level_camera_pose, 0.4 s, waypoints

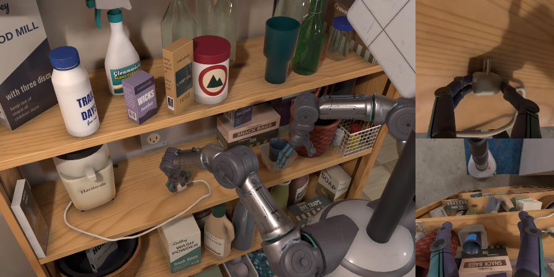R 245 743 752, 0 100 0, -92 0 -39, 83, tips 0 -50 96, 8 49 97, -8 49 97. L -82 902 798, 5 93 35, 84 -23 50, 33, tips 0 24 96, 8 -20 97, -8 -20 97. Camera 927, 0 67 75, 100 0 0
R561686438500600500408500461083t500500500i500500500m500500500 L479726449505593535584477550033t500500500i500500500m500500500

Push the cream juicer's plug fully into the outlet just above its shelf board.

L479726449486580558582476553018t500487497i500509497m500512497
